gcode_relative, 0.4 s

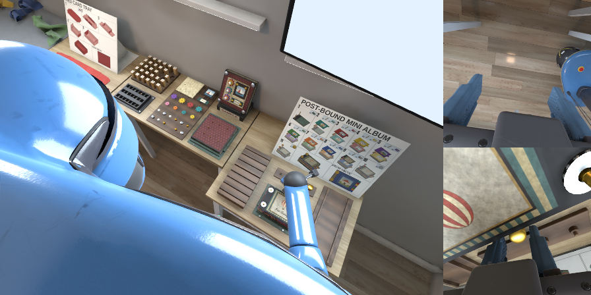R 492 -71 28, 31 -12 -94, 35 94 0, 34. L 258 698 200, 0 0 -100, 0 -100 0, 94. Base. Camera 85 35 938, 40 25 -88, 54 -84 0

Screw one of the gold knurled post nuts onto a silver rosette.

T1 G91 G1 X2.6 Y-0.7 Z-7.7
